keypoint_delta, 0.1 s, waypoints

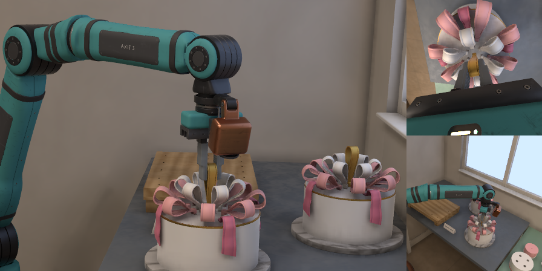R 23 333 1273, 0 100 0, 93 0 36, 18. Base. Camera 521, 1 20 98, 100 -3 0

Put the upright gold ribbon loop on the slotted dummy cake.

R500500500504500502496500498 B499499500
